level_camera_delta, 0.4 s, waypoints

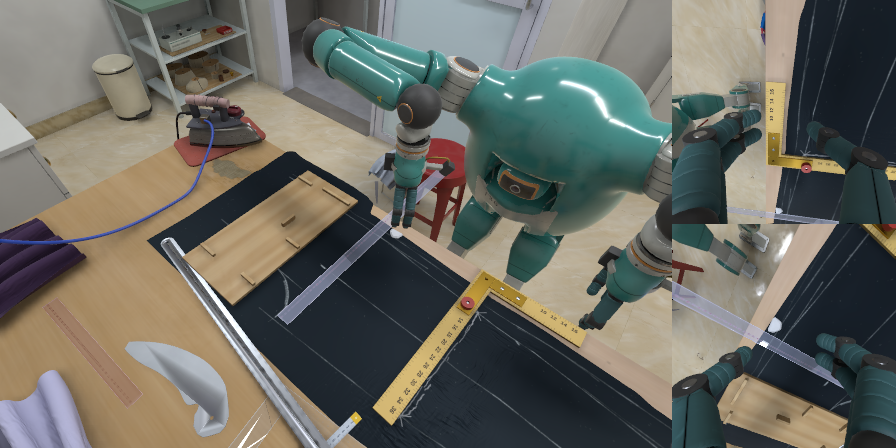R 136 561 544, 0 100 -1, -13 -1 -99, 70, tips 0 -44 144, 12 43 145, -12 43 145. L 423 544 299, 5 100 6, -66 8 -75, 50, tips 0 34 145, 12 -33 147, -12 -33 147. Base. Camera 672, 0 75 66, 100 0 0

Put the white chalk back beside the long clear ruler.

done
